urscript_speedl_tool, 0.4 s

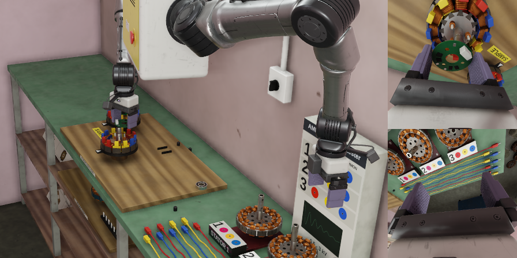R 337 758 1324, 0 100 0, 24 0 -97, 94. L -212 935 2082, 0 100 1, -77 0 63, 66. Base. Camera 1893, 1 42 91, 100 -4 0

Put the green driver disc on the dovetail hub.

speedl(in_tool([0.000, 0.000, 0.000, 0.00, 0.00, 0.00]), a=5) # right
rq_move(0) # right
speedl(in_tool([0.034, 0.022, 0.007, 0.00, 0.00, -0.53]), a=5) # left
rq_move(101) # left
set_base([0.000, 0.000, 0.000])
